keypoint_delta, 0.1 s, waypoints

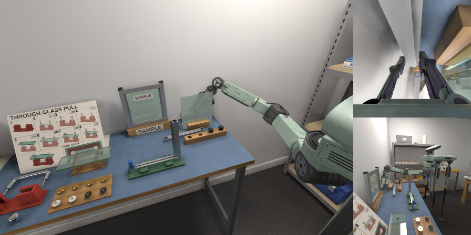R 63 546 966, -68 73 -3, 17 12 -98, 33. Base. Camera 616, -4 52 85, 100 8 0

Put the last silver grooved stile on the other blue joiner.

R494394487516514474508510538 B500500500
